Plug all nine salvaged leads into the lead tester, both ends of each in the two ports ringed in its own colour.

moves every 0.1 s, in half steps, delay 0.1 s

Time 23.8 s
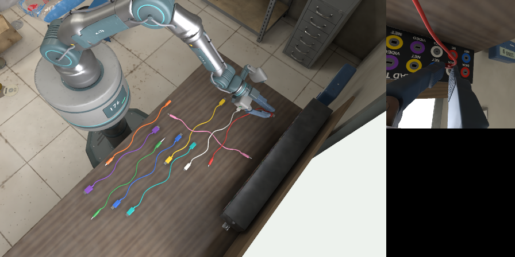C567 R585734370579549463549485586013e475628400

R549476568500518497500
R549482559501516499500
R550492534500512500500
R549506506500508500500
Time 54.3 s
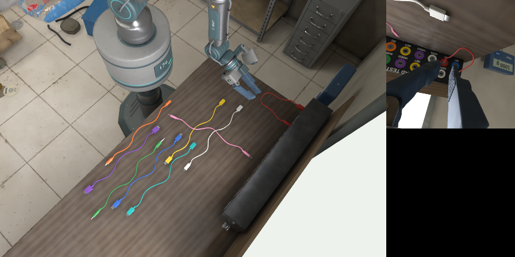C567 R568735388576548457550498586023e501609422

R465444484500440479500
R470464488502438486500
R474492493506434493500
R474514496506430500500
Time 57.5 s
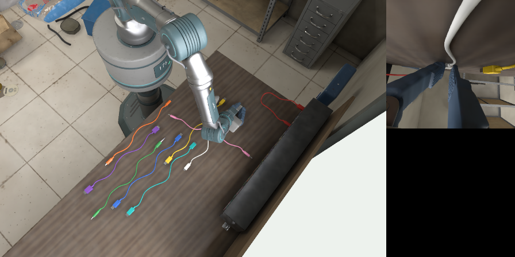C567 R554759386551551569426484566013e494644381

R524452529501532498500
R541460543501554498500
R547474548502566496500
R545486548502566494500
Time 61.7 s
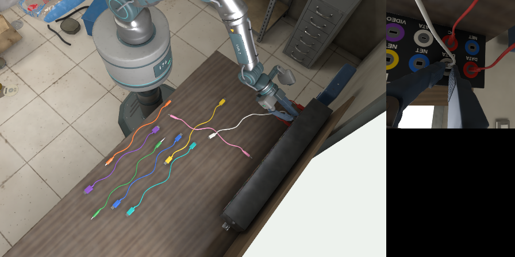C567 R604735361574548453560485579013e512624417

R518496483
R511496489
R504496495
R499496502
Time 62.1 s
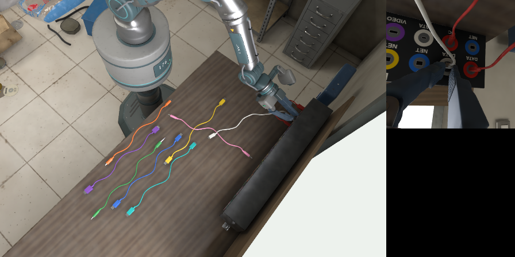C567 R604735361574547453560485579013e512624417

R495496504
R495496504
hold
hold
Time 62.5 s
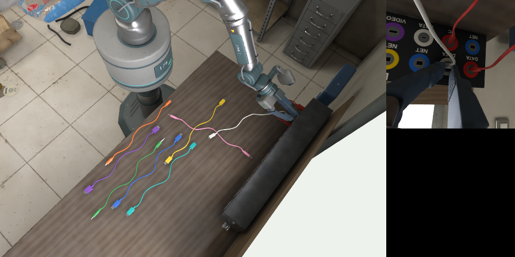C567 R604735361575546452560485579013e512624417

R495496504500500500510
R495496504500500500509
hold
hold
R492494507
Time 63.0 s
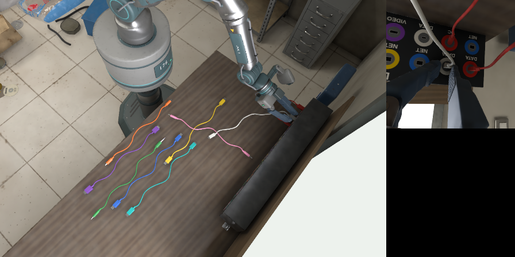C567 R604735362575546452559485579022e512623417

R481486519
R467474531
R457462541
R447454545500504500500
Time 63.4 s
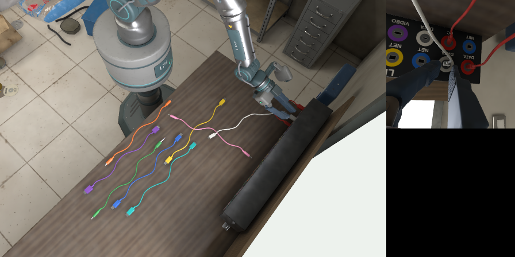C567 R599732366575546452560485579022e509617421

R436450542500510500500
R421460524502526501497
R404480495503552502500
R396502470505574503500
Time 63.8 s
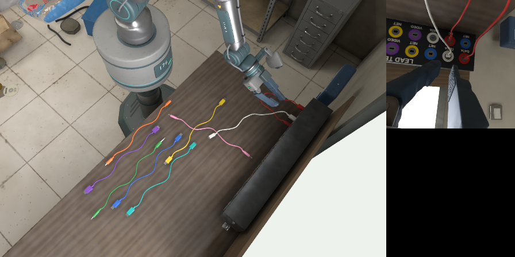C567 R584723373568546443570484570022e502607430

R393520456505584502500
R391528452506588502500
R389528451506590501500
R391528455506592500500
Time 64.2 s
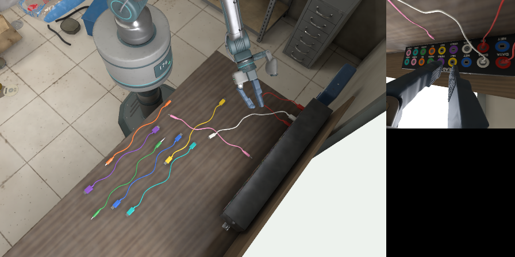C567 R562727363523550417597483517019e507610433

R390528456506592499500
R391528460508588499500
R396528463508586498500
R406526468505580496500
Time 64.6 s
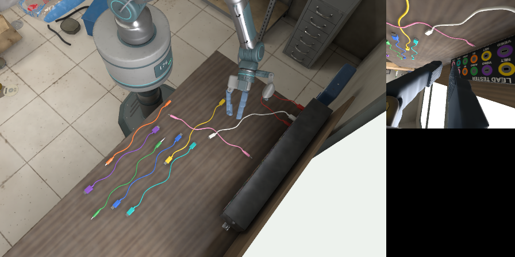C567 R539733354469554422587483454019e512619425

R421522473503568497500
R439518482501550498500
R458514489501534498500
R476510494501520498500
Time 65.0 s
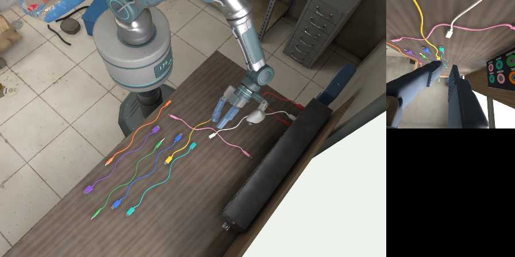C567 R524738349440557444558483420019e513626415

hold
hold
hold
R499516502499502502500
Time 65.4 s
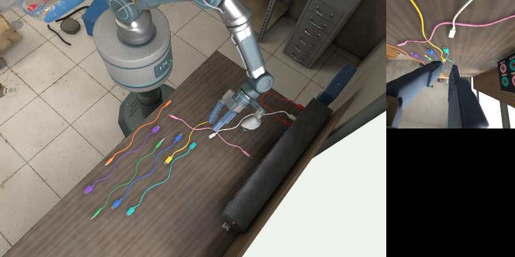C567 R522739348437557448553483417019e513627414

R500538500
R501558498497504503500
R501566498497504503500
R500566500497504501500
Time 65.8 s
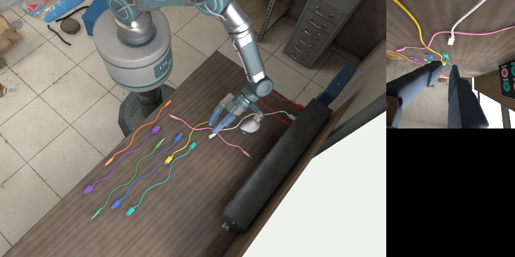C567 R522748348434555449551483416019e518637411

R498554501499502502500
R498540501
R498528501
R499514502
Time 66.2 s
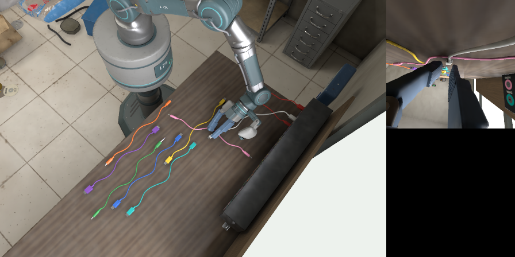C567 R522760348433554450550483415019e521646409

hold
R500504500499500498481
hold
hold
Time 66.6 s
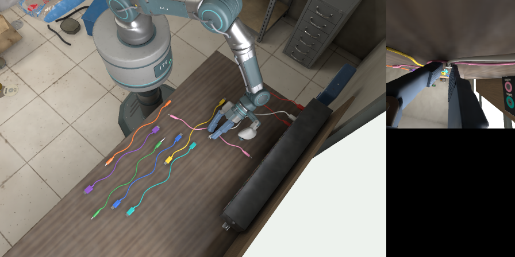C567 R522760348433554450550483415019e521646409

hold
hold
hold
hold
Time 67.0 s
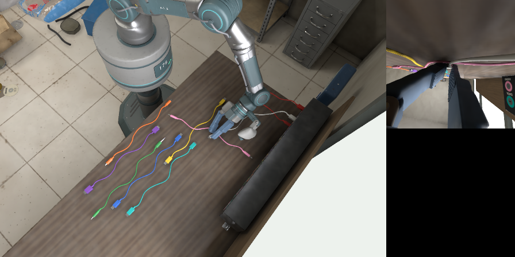C567 R522760348433554449550482415011e521646409

hold
R499482502501496498500
R505462505500490500500
R516452517499468502500
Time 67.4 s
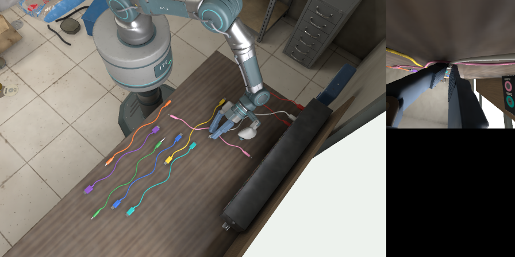C567 R523759348433554449551482416010e521645409

R528460530497446501500
R540472540496428500500
R548482542495420502500
R556488538494416501500
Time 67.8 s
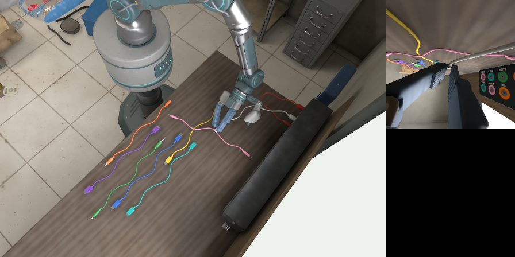C567 R529751353456553427578482440010e519632419

R565490533497416500500
R572490526497420500500
R578490519497426499500
R584488510497428497500
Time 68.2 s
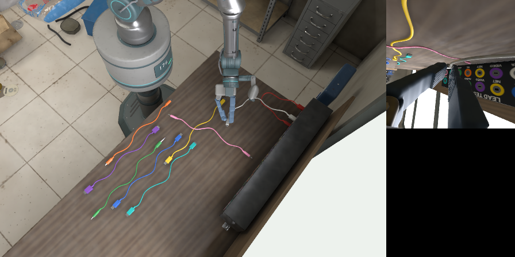C567 R544749361511550414598482502010e517624425

R589488505497428497500
R593488501498428496500
R596488499498428496500
R594490492499434496500
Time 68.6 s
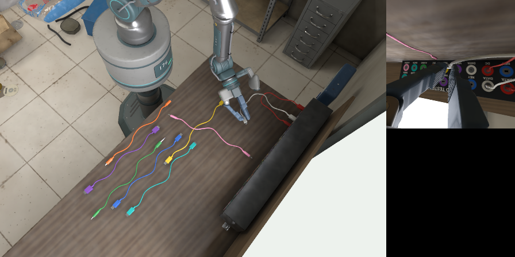C567 R564748363554548431584481551010e512624416

R587494487499442496500
R573498475499462497500
R559502465499480497500
R551506460
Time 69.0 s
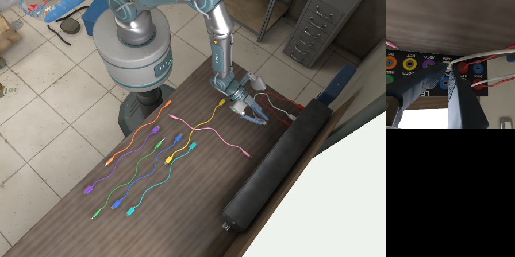C567 R581748360575547454560479577010e509628407

R546508460498498499500
R536504468
R525498475
R513496487
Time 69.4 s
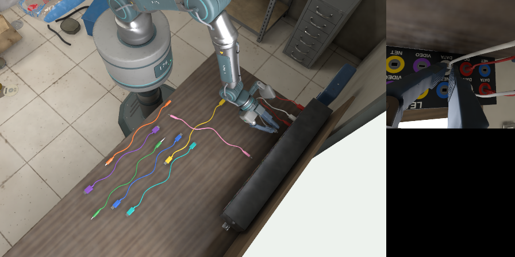C567 R590750353576547455559479578010e511633405

hold
hold
hold
R501496498503498502500
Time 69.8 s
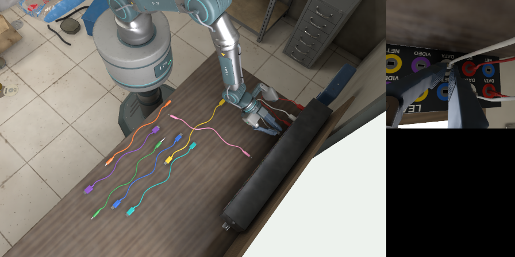C567 R591750351576546455559479578010e511633404

R504498498506496501500
R505496496504496500500
R506498494502498501500
R511496490
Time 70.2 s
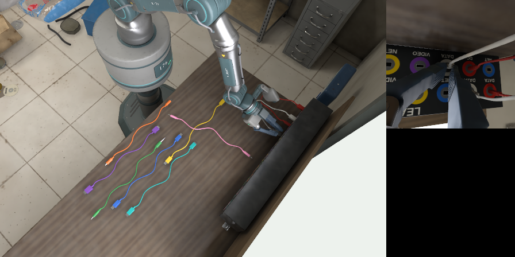C567 R593750350577549458557477579010e510633403

R514498490
R511496490
R510496492
hold
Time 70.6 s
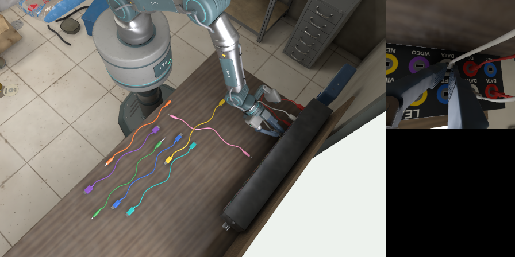C567 R593750350576550459557477579010e510633403

hold
R511496490492500490500
R516494487487500484500
R517494485488500485500
R517492484
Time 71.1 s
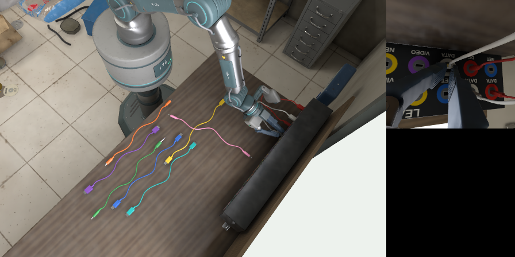C567 R594750349579544457556478580010e511637402

hold
hold
R510494492
R504494498
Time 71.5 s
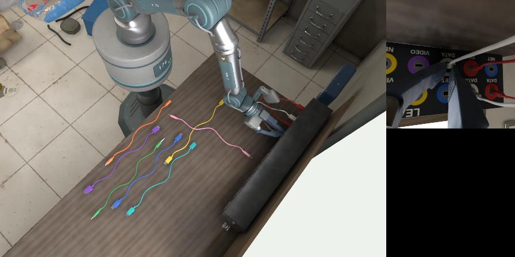C567 R594750349579543456556478580010e511637402

R497494501
R494494506
R493494505
hold
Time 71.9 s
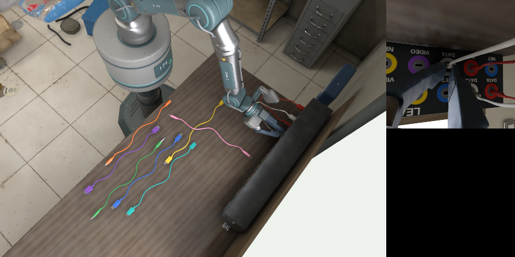C567 R594750349580541456556478580010e511636402

hold
R494496506499500502510
R494496506499500502509
R494496506500500500500
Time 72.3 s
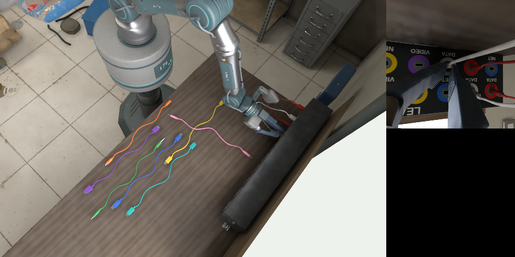C567 R594750349580541456556479580011e511636402

hold
hold
hold
R493494508
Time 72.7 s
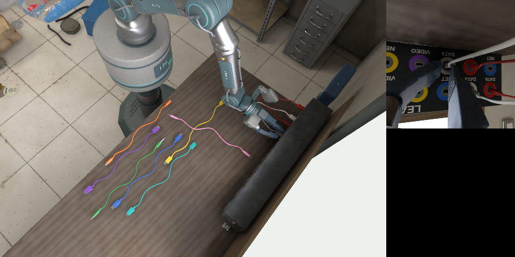C567 R593750350580541456556478580020e511636402

R479488520
R467480534
R456478544
R446478550
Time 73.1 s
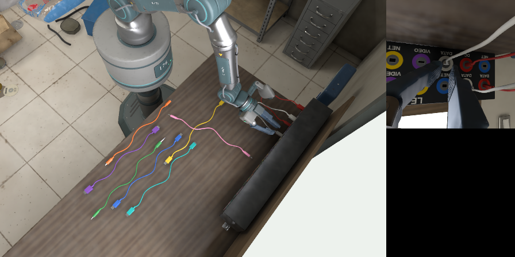C567 R587747356580541456556478580020e509631405

R439478555
R435476557500500500497
R434476559
R433478556500502500500
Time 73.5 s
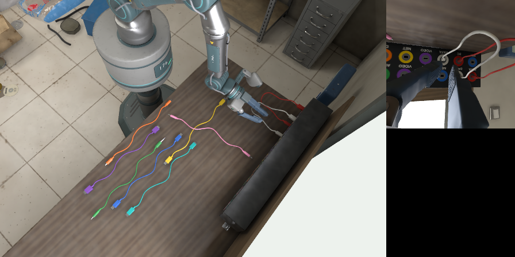C567 R573742368580541456556478580017e506623409

R431478555500506500500
R427482539500524500500
R419486515501554503500
R416492495500576504500
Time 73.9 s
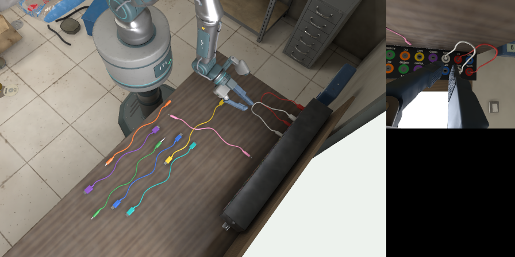C567 R557739375569542441571479568017e506617418

R417496488501584504500
R415498484502588502500
R413498484504590502500
R411498488504592504500
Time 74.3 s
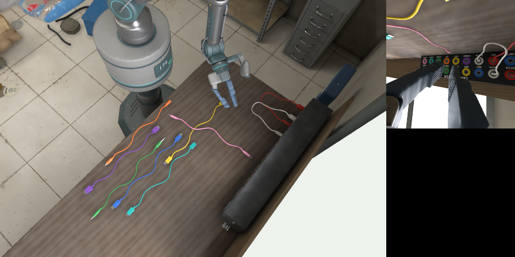C567 R540738372521544413597480513017e513615433

R409498491505594503500
R409500494506594500500
R409500497506594499500
R411500498506596500500
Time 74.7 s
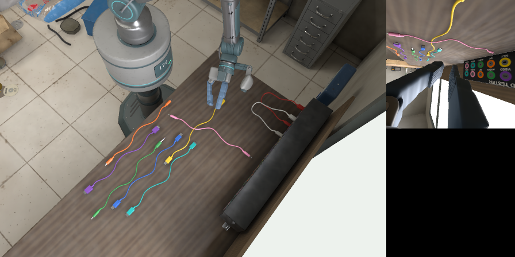C567 R520738370462547421584482449017e514618433

R412500499506596500500
R413500502507594497500
R417498504504594495500
R420498503503594497500
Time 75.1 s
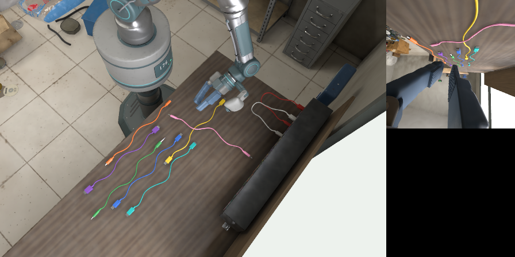C567 R502738371421551465531484406017e511622417

R424498502504592496500
R428498502504586496500
R439496504501576496500
R454498505499560498500
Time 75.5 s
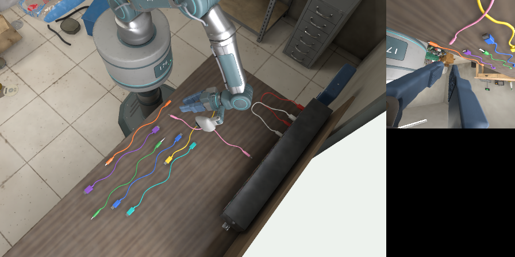C567 R487738371418554520468486406017e500626399

R469504502500542500500
R481506504500526500500
R491502502500512500500
R497498503
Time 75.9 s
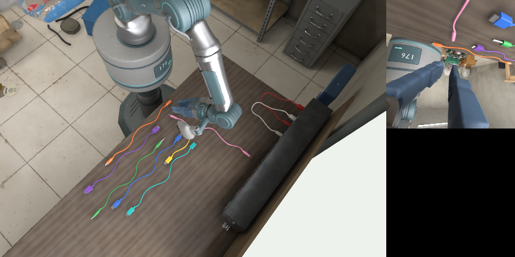C567 R483739371425554538448486416017e495628392

hold
hold
R494516503501496501500
R489536505503494506500
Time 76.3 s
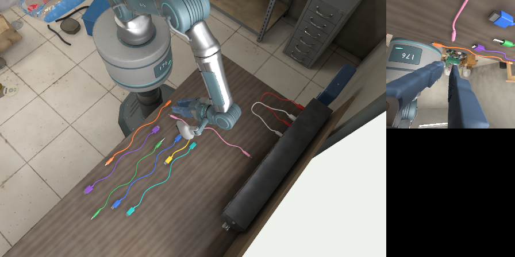C567 R482740371424554537449486415017e495629391

R484556507505490509500
R484566506504488510500
R487564506502490509500
R491554505501494504500
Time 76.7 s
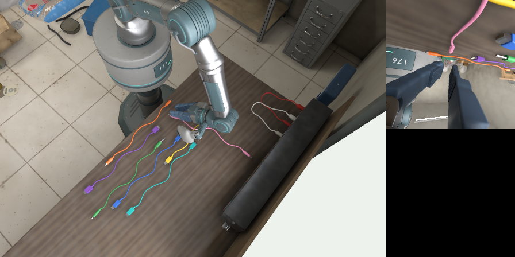C567 R479753372418547533456486411017e501641388

R493540504501496502500
R495528504
R500514503
hold
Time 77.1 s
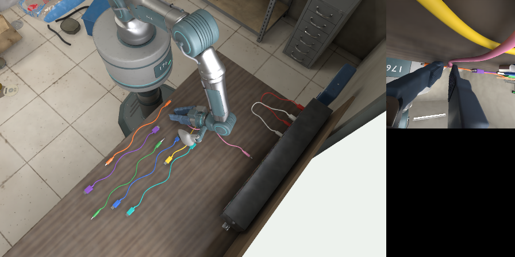C567 R478760372418547532457486411016e502646386

R501502502500500503490
hold
hold
hold
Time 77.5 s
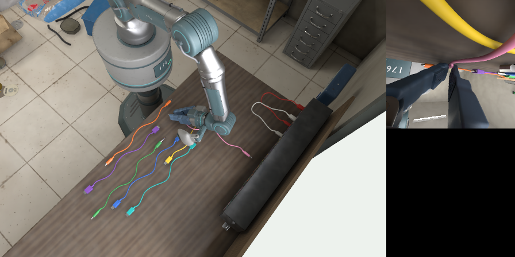C567 R479760372418547532457486411007e502646386

hold
hold
R497480497501498502500
R491460492501490502500
R470456473500472500500
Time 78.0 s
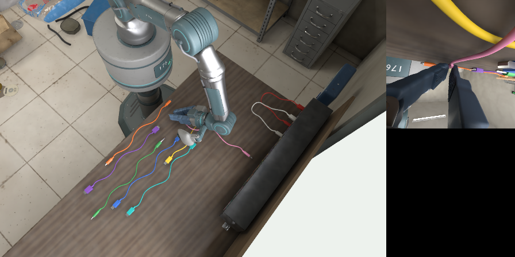C567 R478756371417546530460486409007e501643387

R452464452497452500500
R438476434498436501500
R432488423498428501500
R430494418499424498500
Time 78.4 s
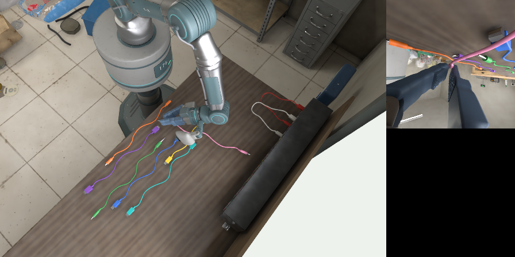C567 R466752358412547493501486401007e498634391

R436494420499424498500
R449494421498422498500
R472494423498422498500
R506492424500422500500
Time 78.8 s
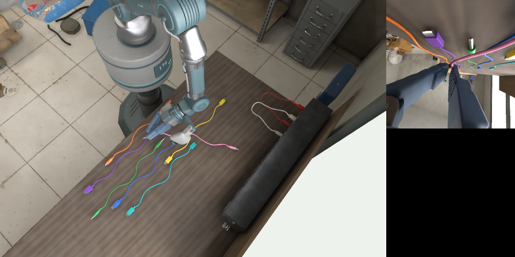C567 R455751340430548447553485417007e490627389

R540490427500424500500
R567490430500426500500
R582488435499428502500
R589486437497428500500
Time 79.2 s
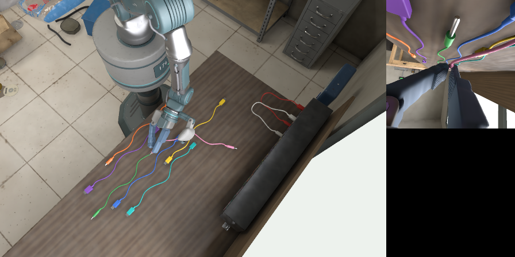C567 R467749325467548419589486456007e483624387

R590488439497428500500
R590488440498428501500
R591486441498428501500
R593484441497428499500
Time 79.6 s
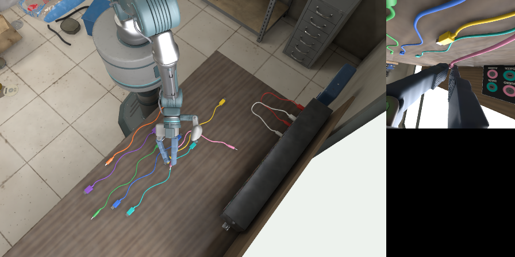C567 R487748311511547412599487506007e473623382

R591486443500426500500
R591486445500424500500
R589484446498426500500
R586488448498430500500
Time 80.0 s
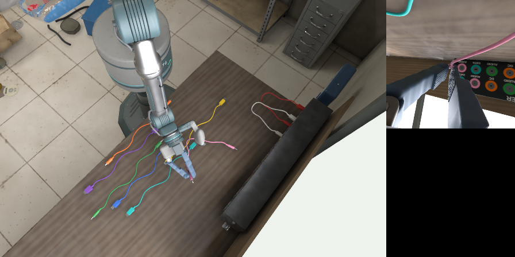C567 R507745299554546430582488555007e463626376

R579494451498438499500
R564504457498456499500
R552512463500474500500
R547516466
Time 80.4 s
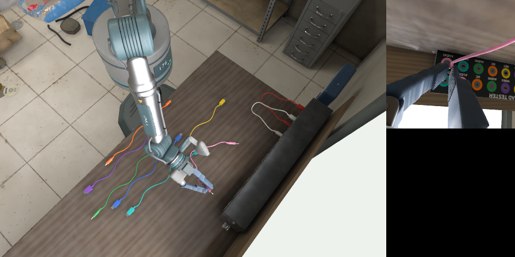C567 R521747289574546452559488580007e461636370

R543518466
R534512471
R526504480498500499500
R514496491
